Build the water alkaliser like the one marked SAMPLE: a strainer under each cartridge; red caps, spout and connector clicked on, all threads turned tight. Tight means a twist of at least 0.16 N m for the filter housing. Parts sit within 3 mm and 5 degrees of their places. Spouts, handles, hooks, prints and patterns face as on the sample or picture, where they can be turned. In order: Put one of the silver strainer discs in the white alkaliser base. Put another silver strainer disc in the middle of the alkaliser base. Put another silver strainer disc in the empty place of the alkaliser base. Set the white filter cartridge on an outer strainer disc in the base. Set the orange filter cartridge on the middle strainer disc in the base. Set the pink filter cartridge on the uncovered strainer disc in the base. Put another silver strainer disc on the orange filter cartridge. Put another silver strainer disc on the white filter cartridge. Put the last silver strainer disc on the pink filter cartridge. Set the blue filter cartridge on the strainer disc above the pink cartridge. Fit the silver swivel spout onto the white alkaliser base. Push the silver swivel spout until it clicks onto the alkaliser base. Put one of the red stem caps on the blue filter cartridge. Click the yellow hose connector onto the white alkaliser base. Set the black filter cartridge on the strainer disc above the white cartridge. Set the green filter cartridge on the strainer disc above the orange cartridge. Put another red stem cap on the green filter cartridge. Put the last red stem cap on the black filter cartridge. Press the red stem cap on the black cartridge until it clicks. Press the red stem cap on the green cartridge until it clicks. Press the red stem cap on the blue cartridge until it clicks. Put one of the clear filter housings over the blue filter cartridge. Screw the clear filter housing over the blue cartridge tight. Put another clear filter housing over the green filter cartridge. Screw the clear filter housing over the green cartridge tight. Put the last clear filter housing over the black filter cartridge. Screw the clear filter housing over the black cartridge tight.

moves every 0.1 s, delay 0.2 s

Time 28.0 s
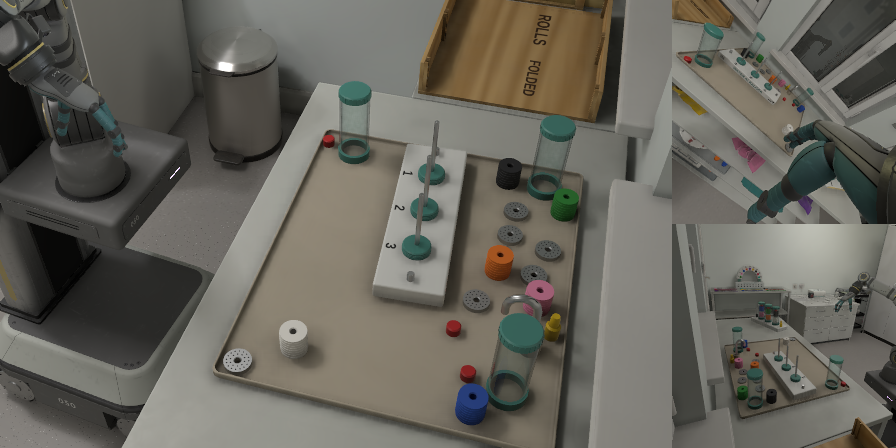C544 R414680478500600500593500464081t513490603i518589604m503590605e377665555

hold
R501498500
R501494500e500494500
R501488500e500488500
R500481499e500480500
R500474499e500476499
R500468499e501474497
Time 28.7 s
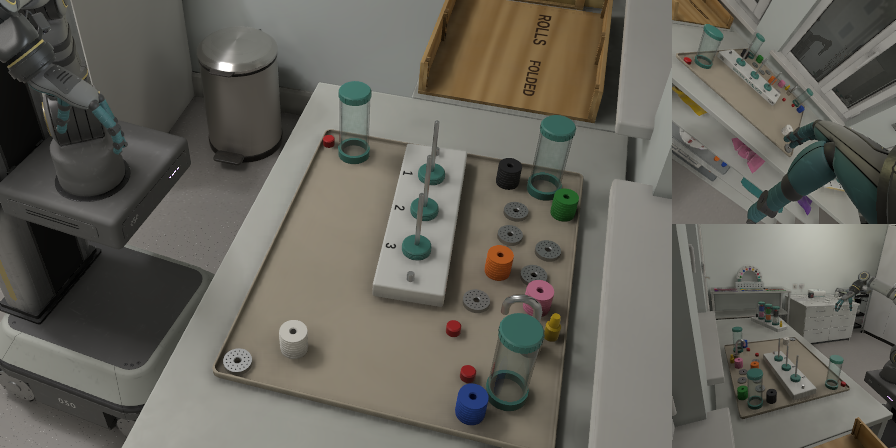C544 R414678478500600500593500464081t513490603i518589604m503590605e377664555

R501468500e501473498
R501470499e501473499
R501473499e500472500
R501473499e500472500
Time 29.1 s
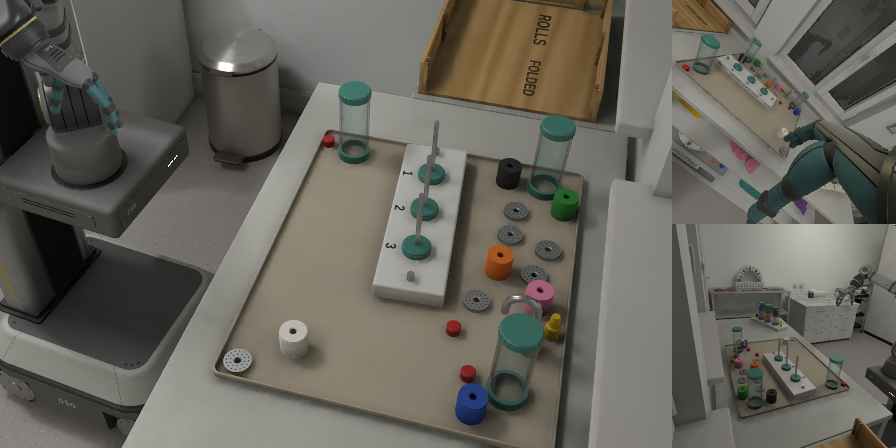C544 R413667478500600500593500463081t513490603i518589604m503590605e377654554

R500473500e500472500
R500472500e500473500
R500473500e500473500
R501473499e500473500
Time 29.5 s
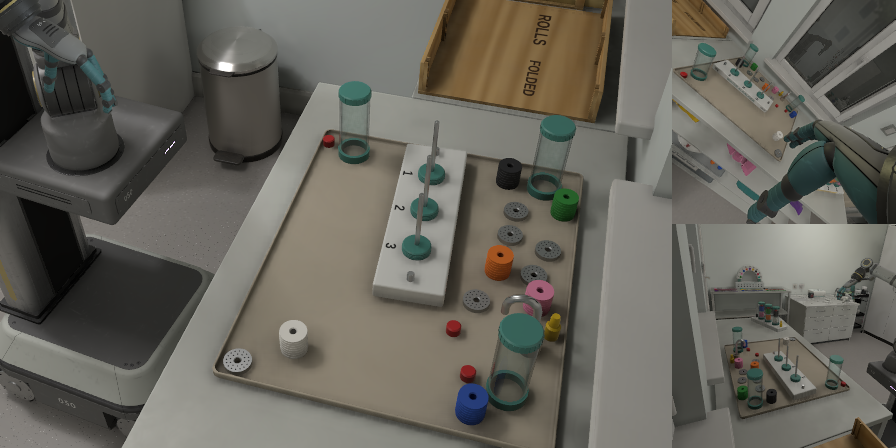C544 R414658478500600500593500464081t513490603i518589604m503590605e377645554

R501473499e500473500
R501473499e500473500
R501473500e500473500
R500473500e500473500
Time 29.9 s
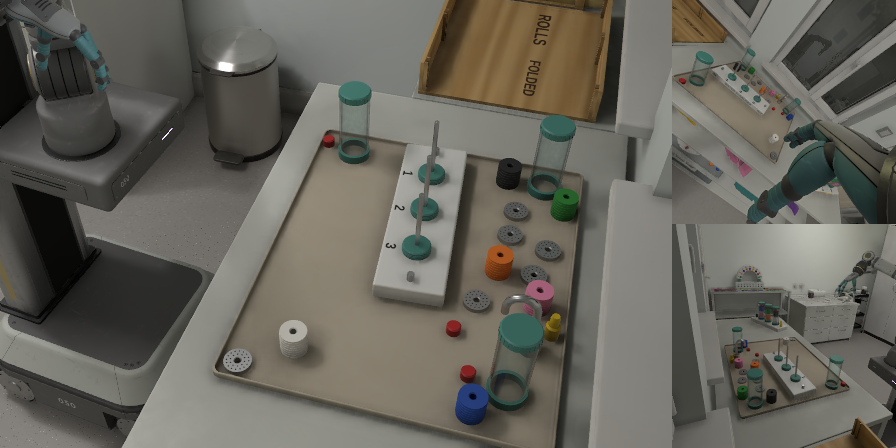C544 R414649478500600500593500464081t513490603i518589604m503590605e377636554

R500474500e500473501
R500474499e500473500
R501474499e500473500
R501476499e499473501
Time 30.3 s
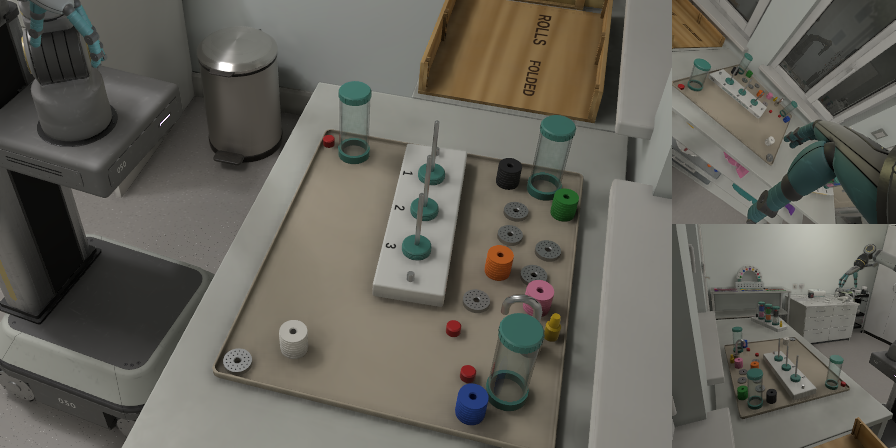C544 R413641478500600500593500464081t513490603i518589604m503590605e377629554

R501481500e499474503
R501488500e499482503
hold
hold
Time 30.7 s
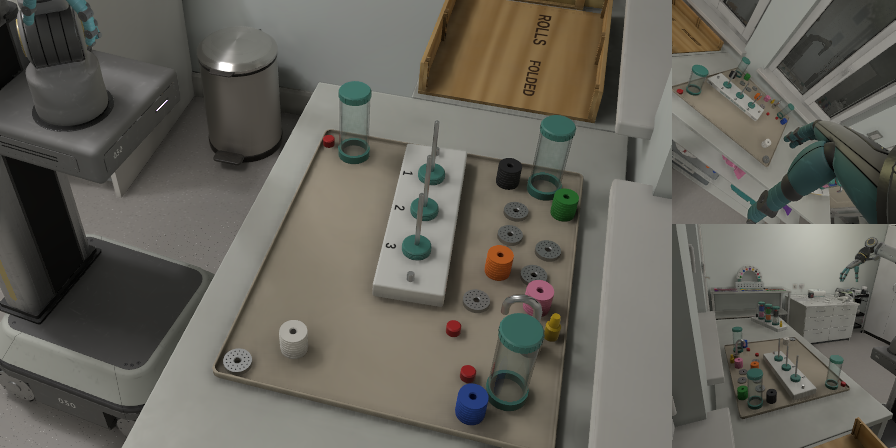C544 R413634478500600500593500464081t513490603i518589604m503590605e377620554

hold
hold
B504496501
B512488503
B522478506
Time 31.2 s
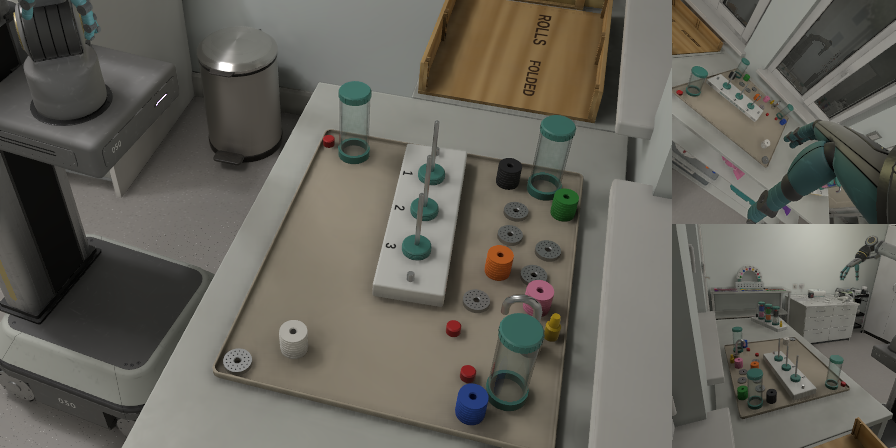C544 R414632478500600500593500464081t513490603i518589604m503590605e377618555

B530469508
R501500497 B537462510
B543457512
B548453513
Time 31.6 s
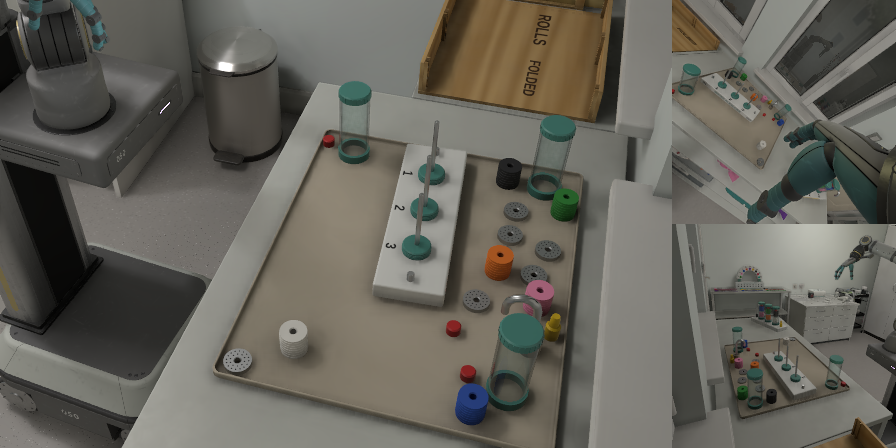C544 R420632467500600500594500465081t513490603i518589604m503590605e384618540

B550451514
B550450514
B549451514
B546454513
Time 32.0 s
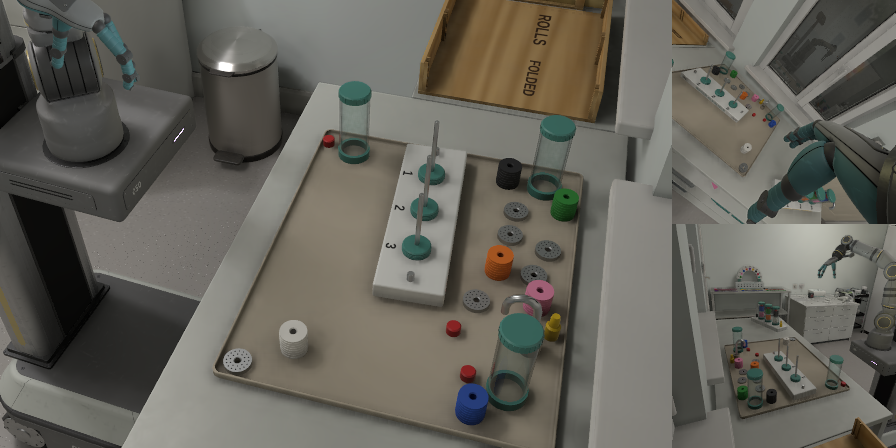C544 R433632448500600500595500468081t513490603i518589604m503590605e393618523

B541459511
B534466509
B526473507
B518482505
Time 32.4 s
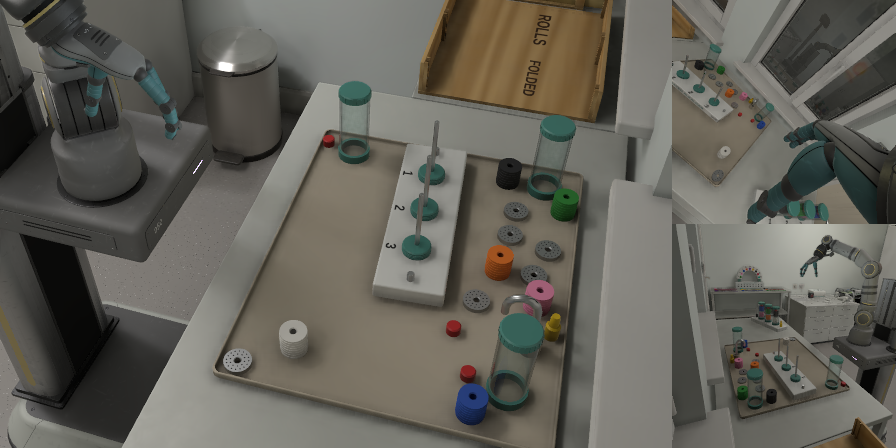C544 R449632424500600500596500472081t513490603i518589604m503590605e407618496

B509491503
hold
hold
hold
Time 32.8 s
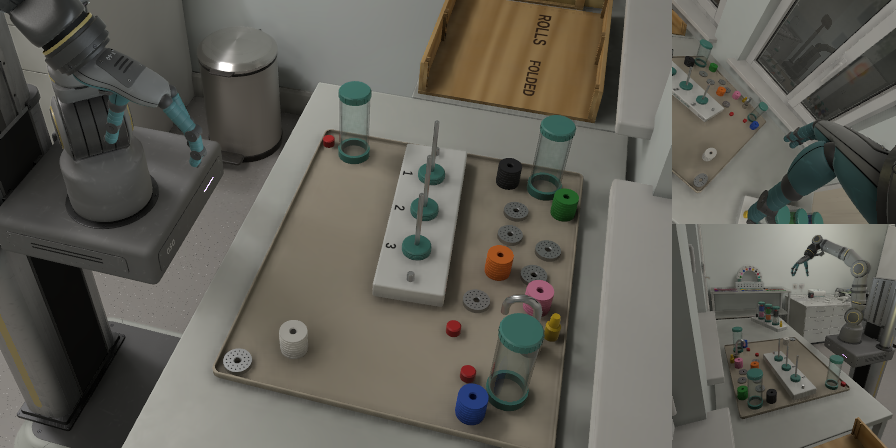C544 R455632417500600500596500473081t513490603i518589604m503590605e410618490

hold
hold
Rt509506502i500504498m500502500
Rt536527499i501513494m500509498
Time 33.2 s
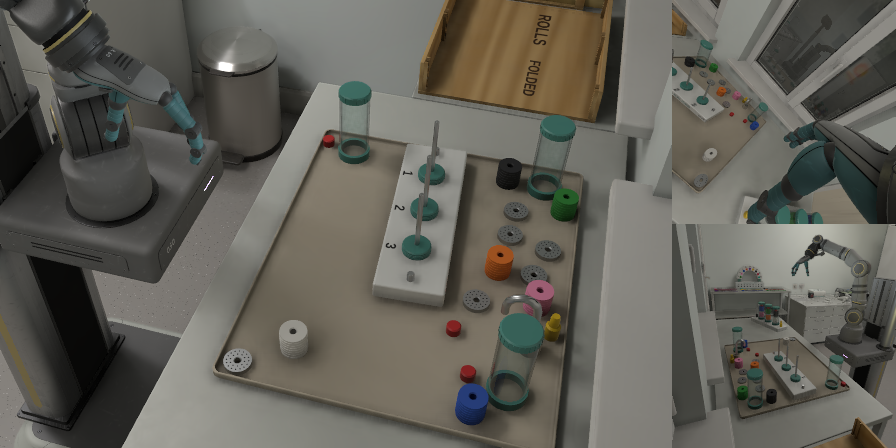C544 R454632418500600500596500473081t513490603i518589604m503590605e410618490

Rt550553486i503526484m500522494
Rt540573469i504527481m500530487
Rt505576459i504520482m500525487
Rt487554468i503512488m500515489
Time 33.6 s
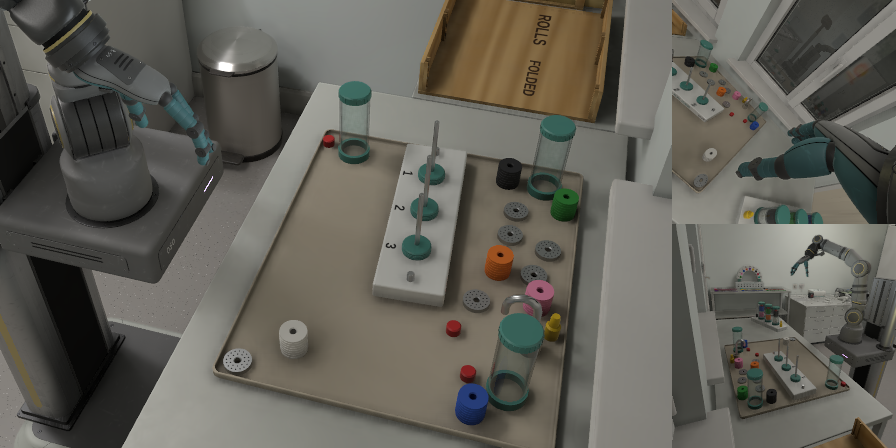C544 R454632418500600500596500473064t562533594i520610593m503610600e410618490

Rt485527482i501503497m500508493
Rt492507496m500501499
Rt495496507i501491508m500473515
Rt491489514i502483514m501426508
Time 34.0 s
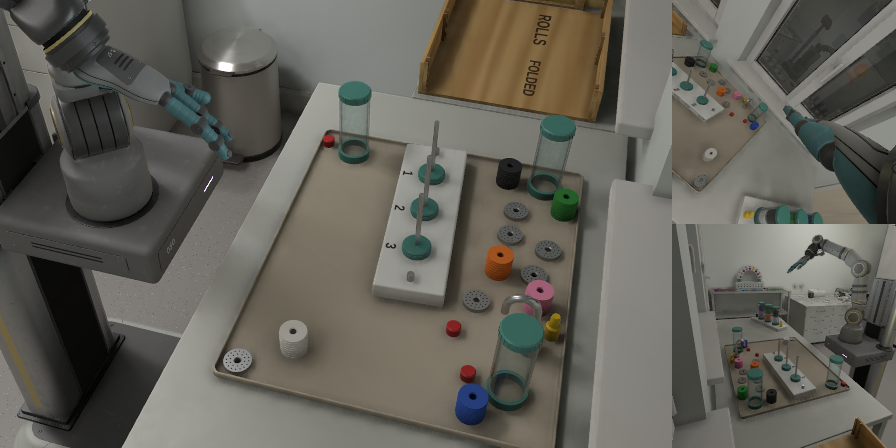C544 R454632418500600500596500473025t551585563i522619584m503625589e410618490

Rt483484515i502478515m501412473
Rt481487509i501485510m501437450
Rt484490505i500490505m500475455
Rt491496501i500493503
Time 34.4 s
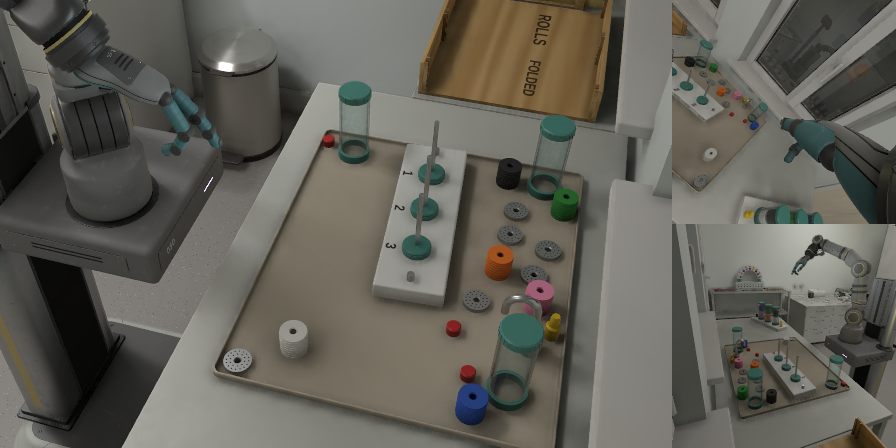C544 R454632418500600500596500473000t539573578i524601598m504543588e410618490

Rt497498500i500495502m500500494
Rt500498501
R500504501t500498500
R500510503t500498500
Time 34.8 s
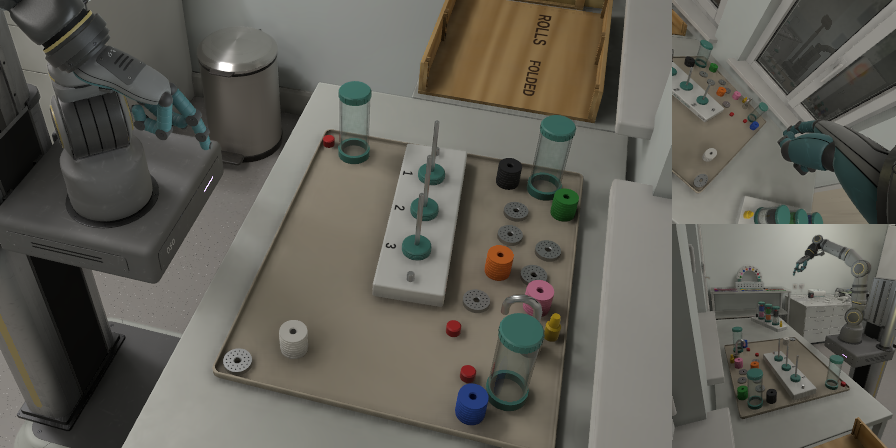C544 R454632418500600500596500473000t527567579i524593602m504534555e410618490

R499524505500500501500
R499539507501500502500
R499553508501500503500
R499563509501500503500
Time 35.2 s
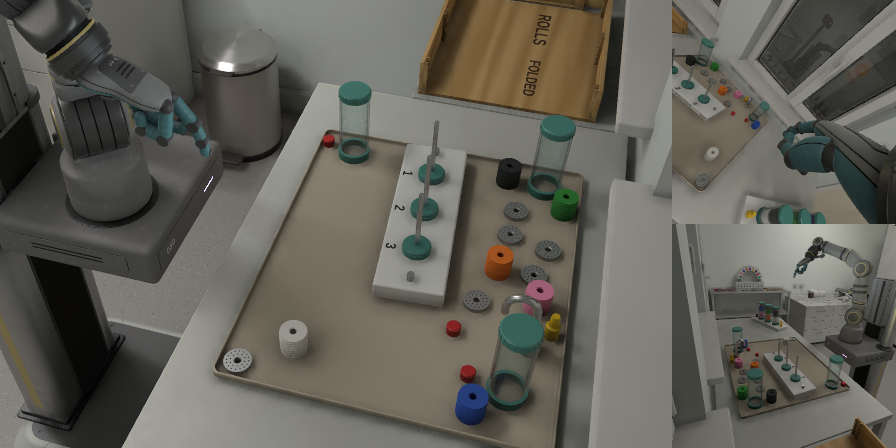C544 R454636419500600500596500473000t527565579i524592602m504534554e409618492

R499567508501500504500
R498570508501500504500
R498570507501500504500
R499570506501500504500
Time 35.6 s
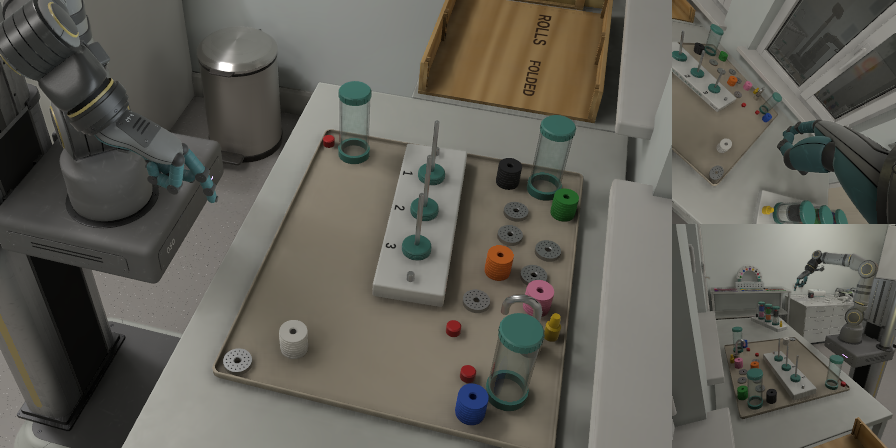C544 R453657421496600501596504473000t527565579i524592602m504534554e406618498

R499569505501500504500
R500570505501500504500
R500570504501500504500
R500570503501500504500
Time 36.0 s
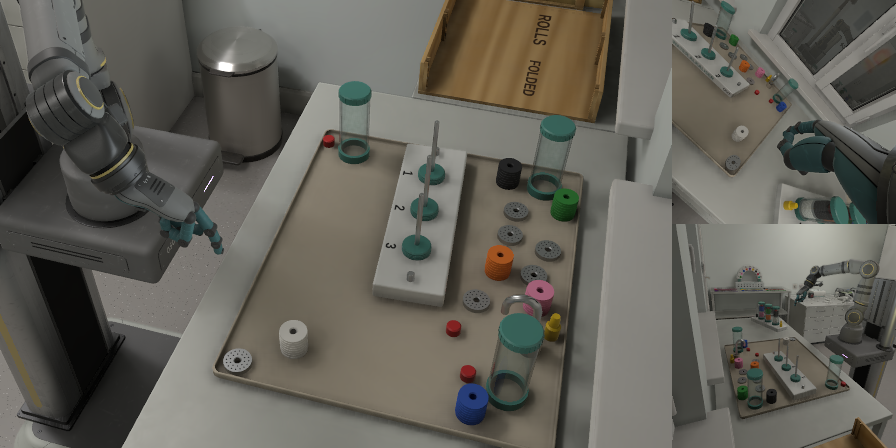C544 R452680424492600502596509473000t527565579i524592602m504534554e406618500

R500570502
R500570501501500503500
R500568501
R500566500
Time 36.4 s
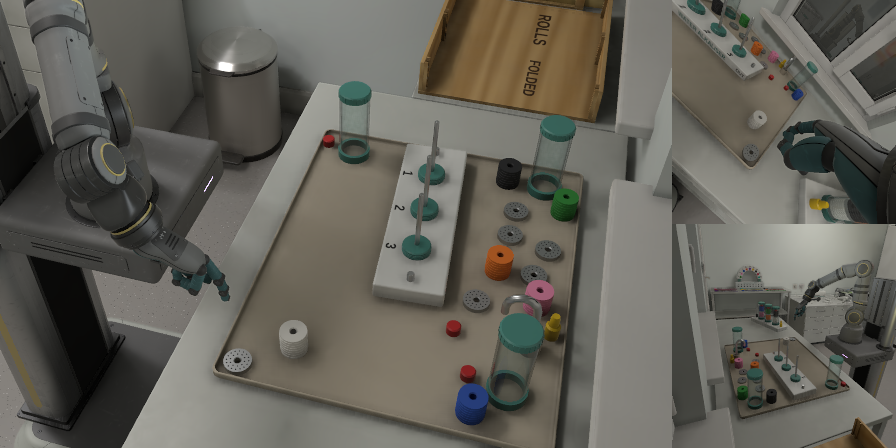C544 R452703425488599503596512474000t527565579i524592602m504534554e408618494

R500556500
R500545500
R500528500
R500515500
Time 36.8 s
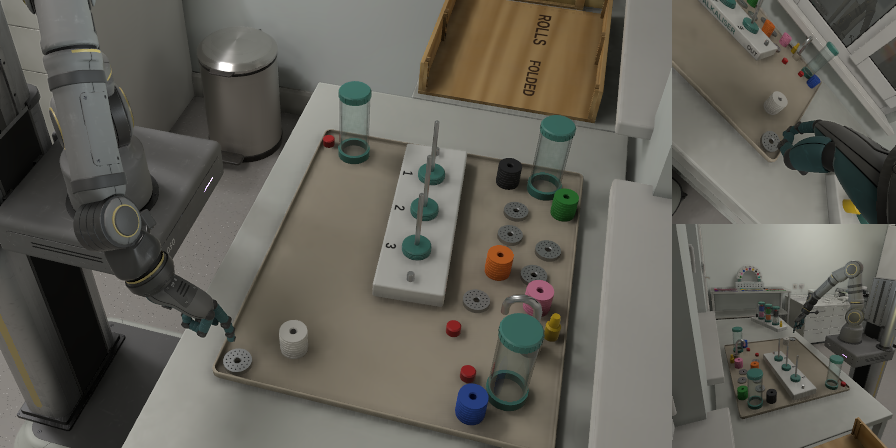C544 R452726425486599504595514474000t527565579i524592602m504534554e416620480

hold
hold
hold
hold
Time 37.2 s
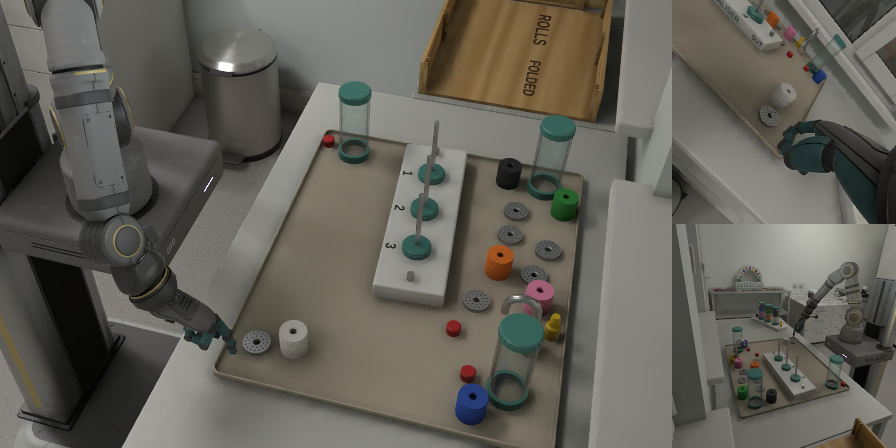C544 R452729425487599504595514474000t527565579i524592602m504534554e418621477

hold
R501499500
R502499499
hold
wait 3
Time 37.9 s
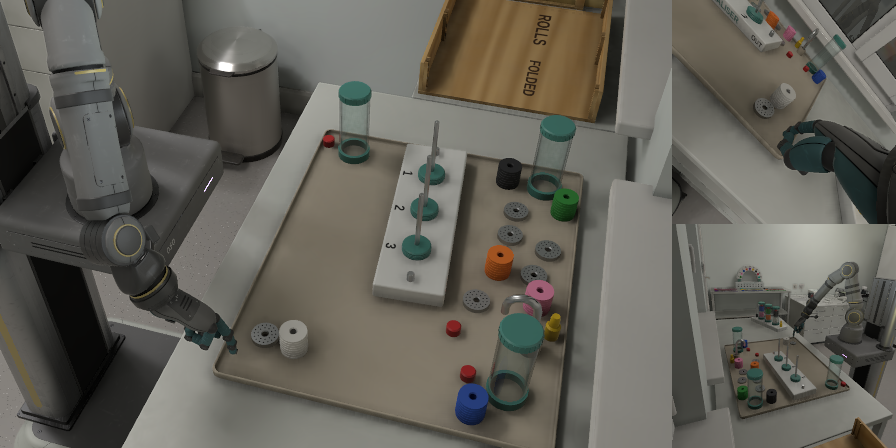C544 R452729425487599504595514473000t527565579i524592602m504534554e418621477

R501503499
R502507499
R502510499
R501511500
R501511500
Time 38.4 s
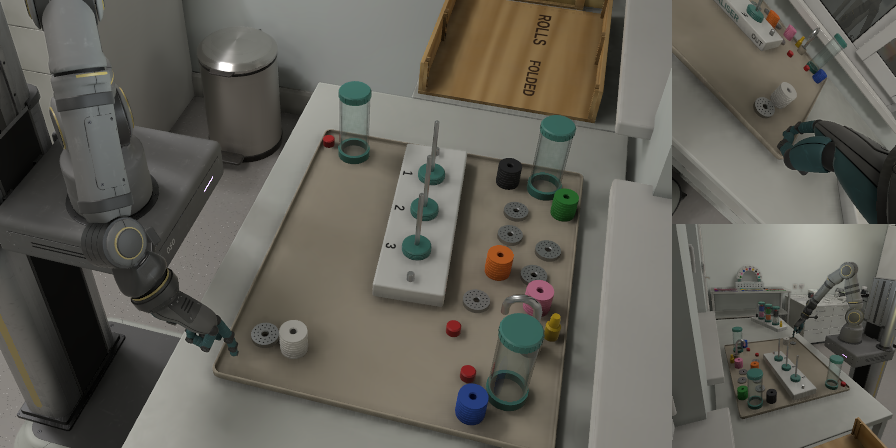C544 R453730425487599504595514473000t527565579i524592602m504534554e418621476

R501510500
R505506500
R510503500
R516501501
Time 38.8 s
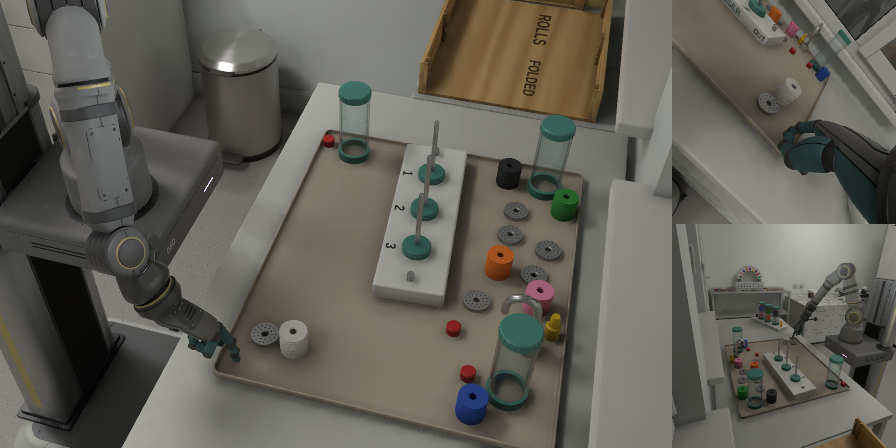C544 R453734425487599504595514474000t527565579i524592602m504534554e420622473

R520500502
R520500502
R518499501
R512494501
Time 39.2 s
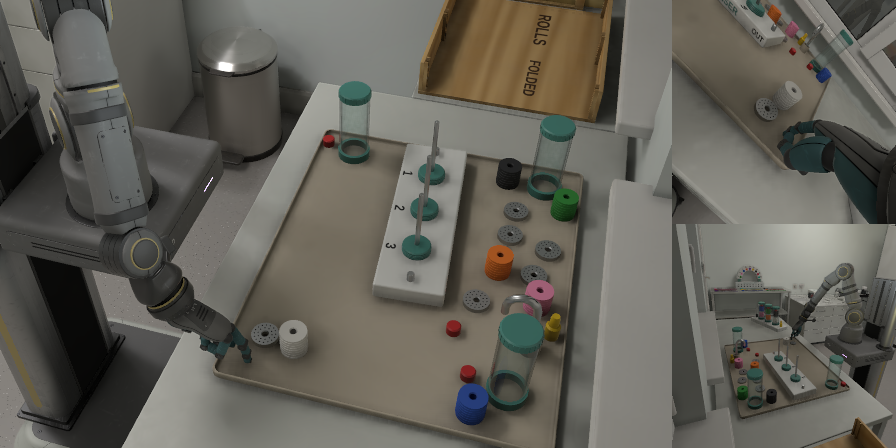C544 R458735425487599504595514474000t527565579i524592602m504534554e421623473

R507488500
R502481500
R501478500
R500482500
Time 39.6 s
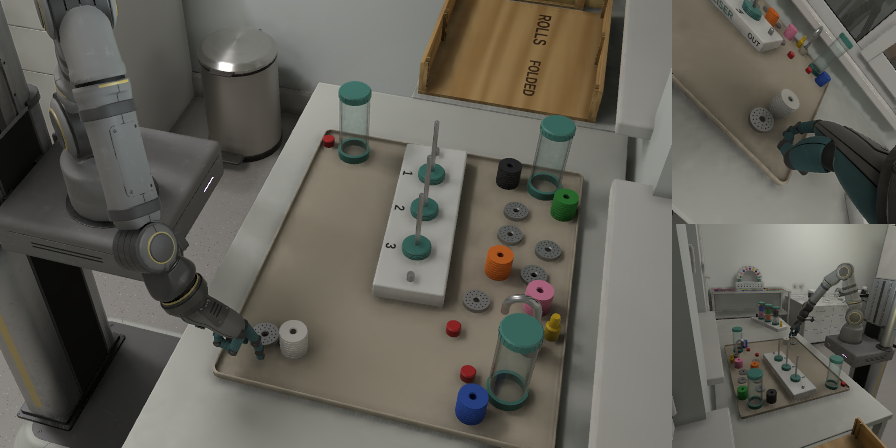C544 R462732425487599504595514473000t527565579i524592602m504534554e422622474

hold
hold
hold
hold
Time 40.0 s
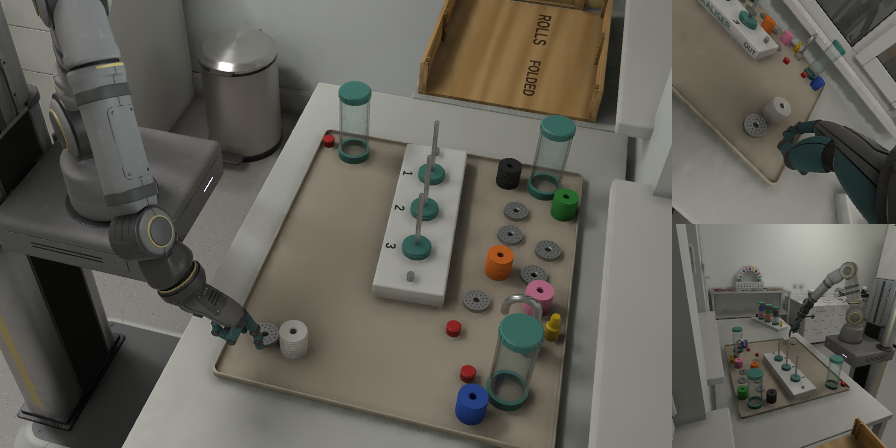C544 R461727426487599504595514473000t527565579i524592602m504534554e420621478

R502489500
R504478502501501500500
R511462507503503501500
R519453513504504501500
R531449521505505502500
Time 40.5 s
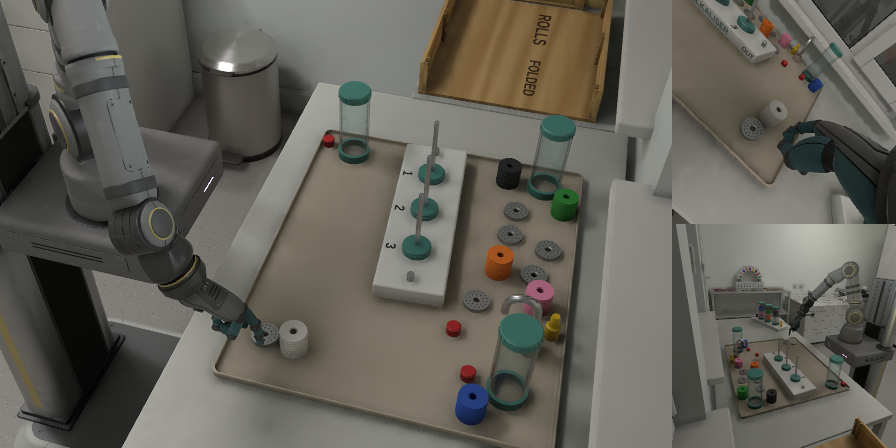C544 R462723426487599504595514473000t527565579i524592602m504534554e419620479

R539452528506506502500
R547458534507507502500
R551464537507508501500
R554469540507508501500
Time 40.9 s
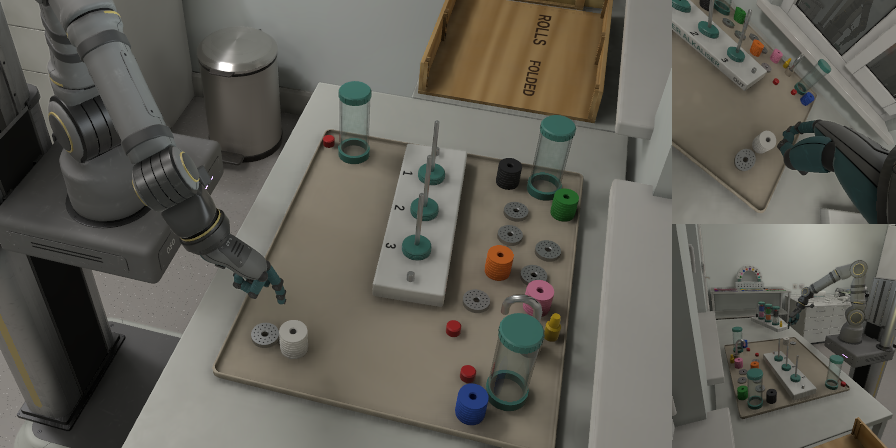C544 R472707433485598511593518469000t527565579i524592602m504534554e414618488

R555474541508509501500
R557479542508509501500
R557483542508509501500
R558487543507508500500
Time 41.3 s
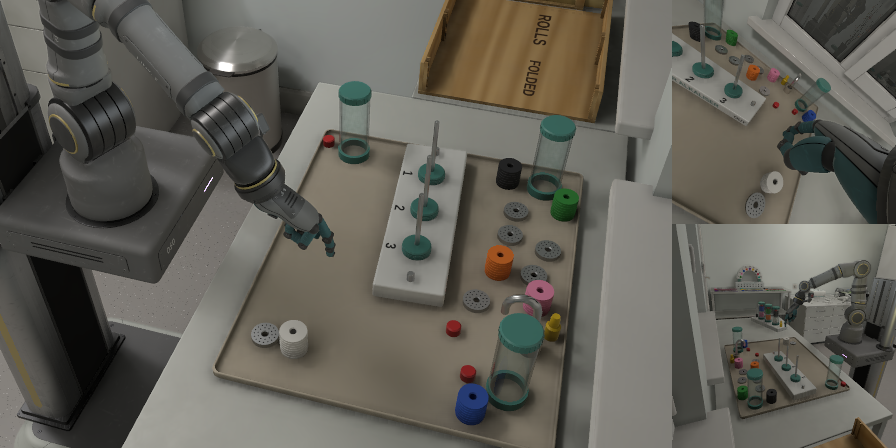C544 R489697447484597519590522462000t527565579i524592602m504534554e414618491

R558490543507508500500
R559493544507507500500
R559496544507507500500
R560499544505506500500
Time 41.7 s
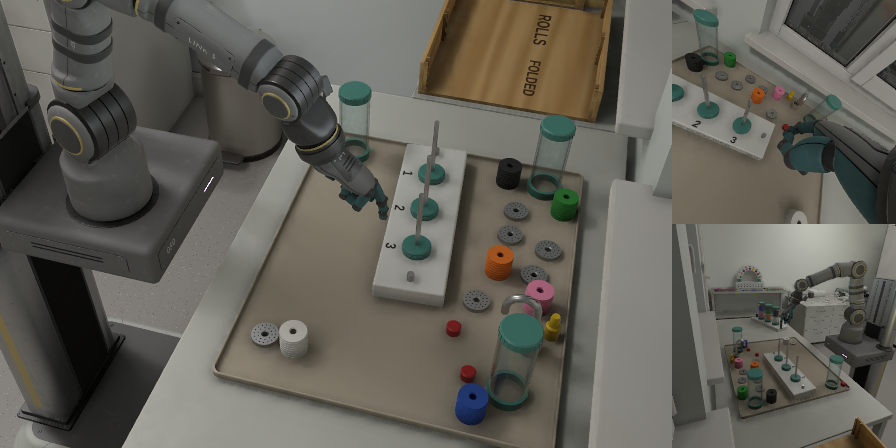C544 R507693462486595528586526456000t527565579i524592602m504534554e421619489

R559502544504505499500e540516491
R559505544
R558508544
R558512543
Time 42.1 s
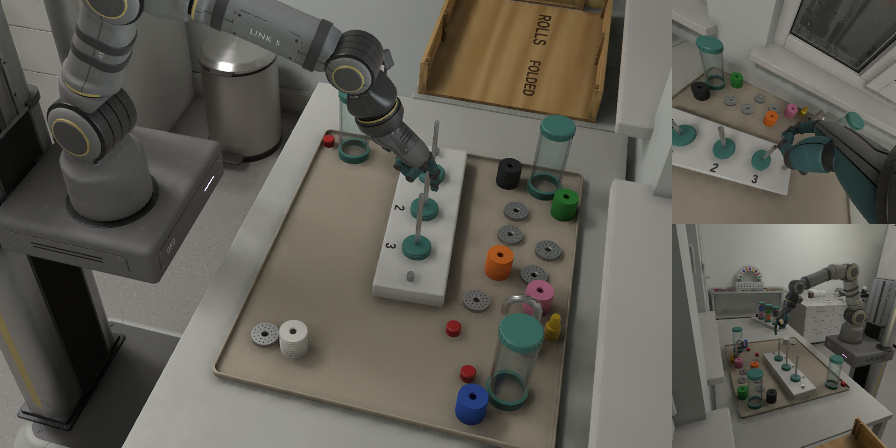C544 R529692479487593535582530452000t527565579i524592602m504534554e437625485

R557517543
R556523542
R553529540
R549538537
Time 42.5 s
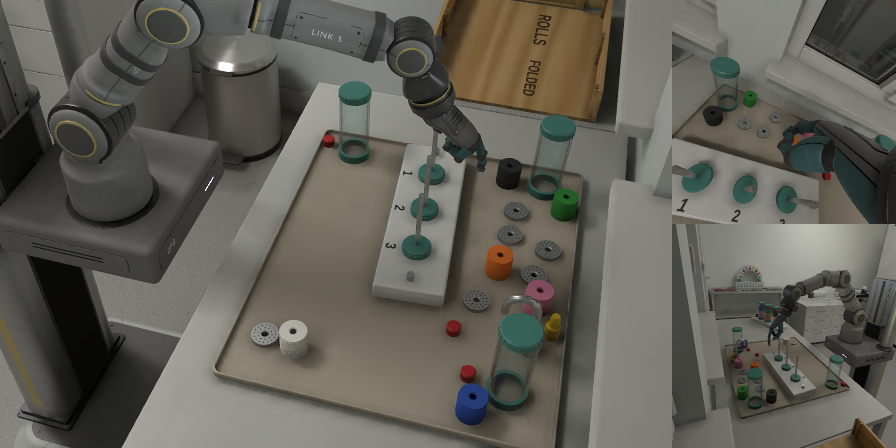C544 R546696492487593535582530452000t527565579i524592602m504534554e449632486

R543546532
R533555524
R522560515
R511555507
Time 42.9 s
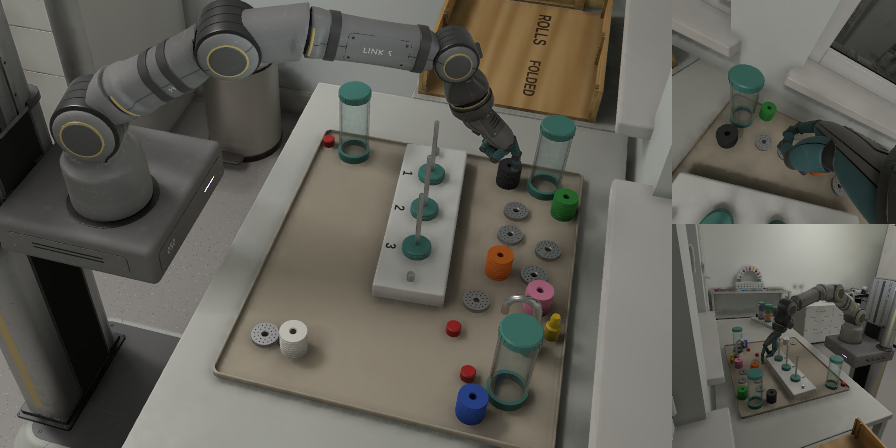C544 R561709504487593535582530452000t527565579i524592602m504534554e464648492

R504544502
R501527500500500500500
hold
hold
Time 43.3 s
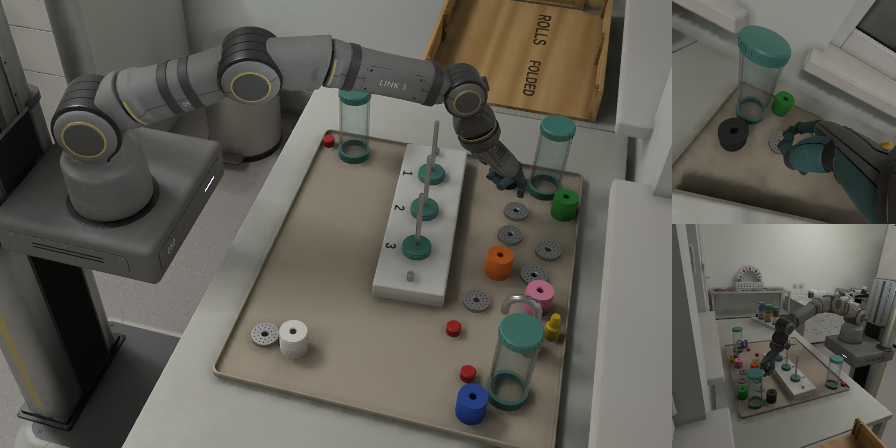C544 R565726507488593535582529452000t527565579i524592602m504534554e471660495

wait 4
R499499499
hold
hold
R499499499
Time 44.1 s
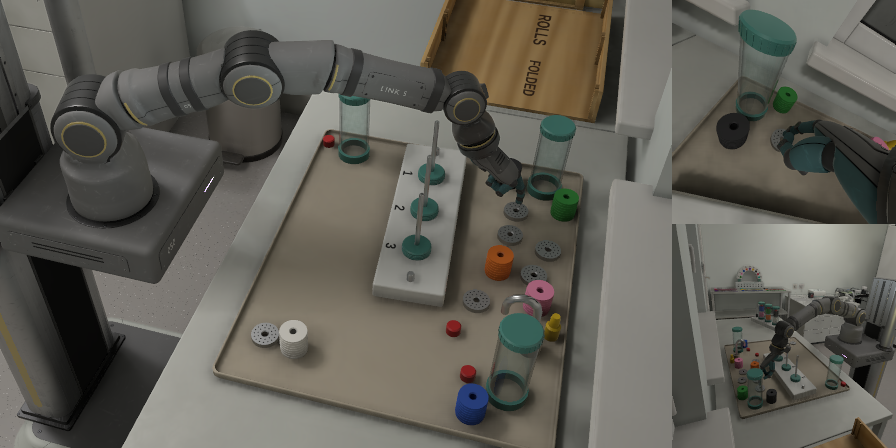C544 R565728507488593535582529452000t527565579i524592602m504534554e471661495

hold
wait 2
R499503499
R498507499
R498510499
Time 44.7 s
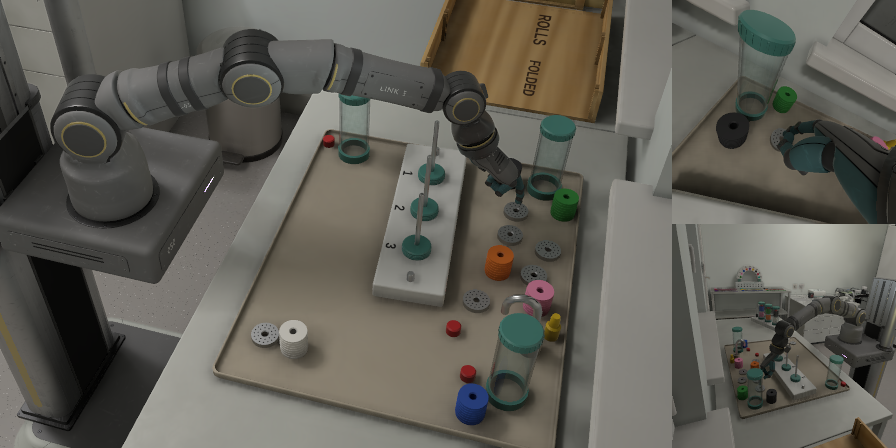C544 R565728507488593535582529452000t527565579i524592602m504534554e471661495

R498511499
R499510499
R499509499
R495505501
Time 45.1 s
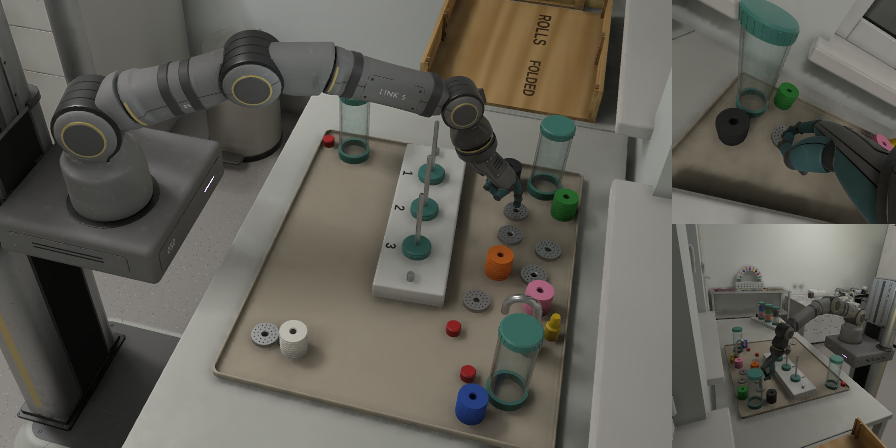C544 R565731507488593535582529452000t527565579i524592602m504534554e471662495

R490503504
R484501507
R480501509
R479501509
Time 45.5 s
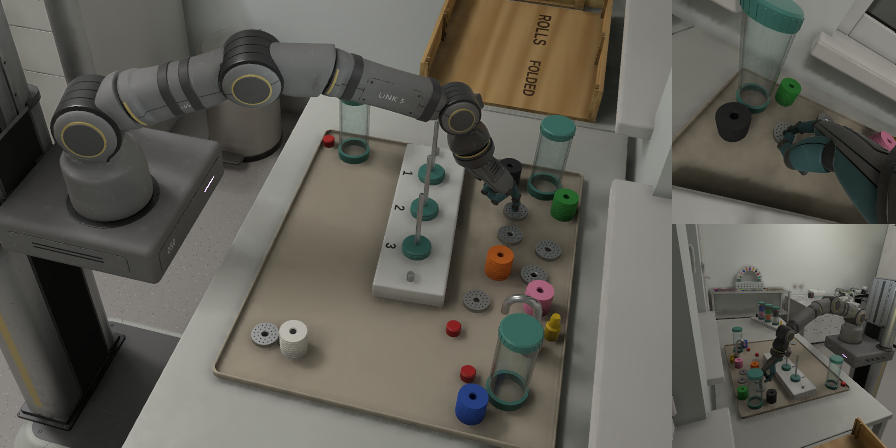C544 R564733507488593535582529451000t527565579i525593601m504534554e471660495

R481500508i499497501
R487495505i498496502
R493489503
R498481500i498496502
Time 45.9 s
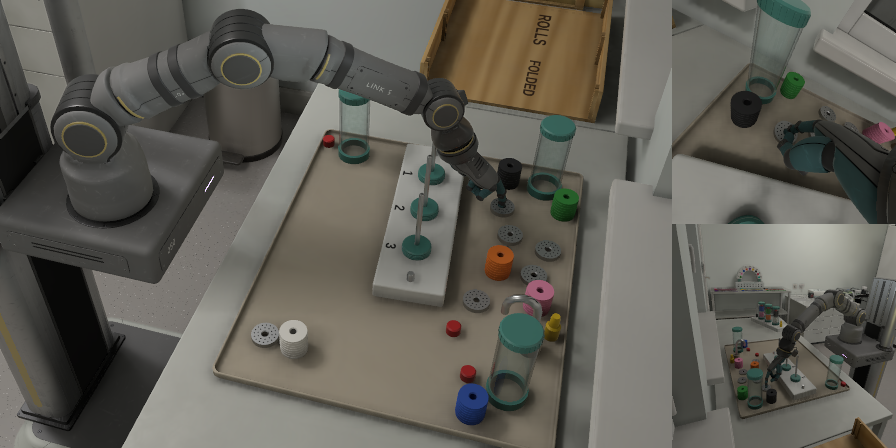C544 R558733510488593535583529451000t527565579i525595601m504534554e468653496

R500477500i500499500
R500481499i501501499
hold
R500496499
